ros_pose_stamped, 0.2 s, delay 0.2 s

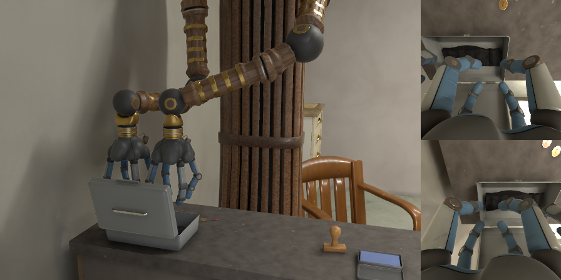R 592 -255 132, 0 0 -100, 71 71 0, 54, tips 0 -37 179, 37 0 179, 0 37 179, -37 0 179. L 605 -99 138, 3 0 -100, -71 71 -2, 66, tips 0 43 179, 42 0 179, 0 -42 179, -42 0 179. Camera 1720 426 577, -92 -33 -21, -34 94 -1
right_pose: {position: {x: 0.5920, y: -0.2553, z: 0.1325}, orientation: {x: -0.384, y: -0.923, z: 0.000, w: 0.000}}
right_gripper: {position: 0.0542}
right_thumb: {thumb_x: 0.0000, thumb_y: -0.0371, thumb_z: 0.1786}
right_index: {index_x: 0.0367, index_y: -0.0001, index_z: 0.1787}
right_middle: {middle_x: -0.0003, middle_y: 0.0367, middle_z: 0.1788}
right_ring: {ring_x: -0.0371, ring_y: 0.0001, ring_z: 0.1788}
left_pose: {position: {x: 0.6052, y: -0.0988, z: 0.1383}, orientation: {x: -0.384, y: 0.923, z: -0.006, w: 0.011}}
left_gripper: {position: 0.0658}
left_thumb: {thumb_x: 0.0000, thumb_y: 0.0432, thumb_z: 0.1789}
left_index: {index_x: 0.0421, index_y: 0.0002, index_z: 0.1788}
left_middle: {middle_x: -0.0002, middle_y: -0.0423, middle_z: 0.1789}
left_ring: {ring_x: -0.0420, ring_y: 0.0001, ring_z: 0.1787}

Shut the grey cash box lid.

right_pose: {position: {x: 0.5534, y: -0.3089, z: 0.1483}, orientation: {x: -0.380, y: -0.925, z: 0.000, w: 0.001}}
right_thumb: {thumb_x: 0.0000, thumb_y: -0.0368, thumb_z: 0.1787}
right_index: {index_x: 0.0370, index_y: -0.0001, index_z: 0.1789}
right_middle: {middle_x: -0.0003, middle_y: 0.0371, middle_z: 0.1789}
right_ring: {ring_x: -0.0376, ring_y: 0.0000, ring_z: 0.1789}
left_pose: {position: {x: 0.6367, y: -0.1257, z: 0.1778}, orientation: {x: -0.383, y: 0.921, z: -0.029, w: 0.068}}
left_gripper: {position: 0.0995}
left_thumb: {thumb_x: 0.0000, thumb_y: 0.0592, thumb_z: 0.1789}
left_index: {index_x: 0.0601, index_y: 0.0002, index_z: 0.1787}
left_middle: {middle_x: -0.0002, middle_y: -0.0593, middle_z: 0.1789}
left_ring: {ring_x: -0.0600, ring_y: 0.0001, ring_z: 0.1787}
